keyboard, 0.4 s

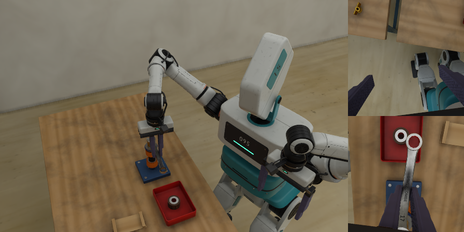R -70 929 915, 0 100 0, -96 0 -29, 17. L 327 829 611, 0 100 0, -65 0 76, 128. Base. Camera 1129, 0 63 78, 100 0 0

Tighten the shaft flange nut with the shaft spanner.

R> a16 s3 e10 x8
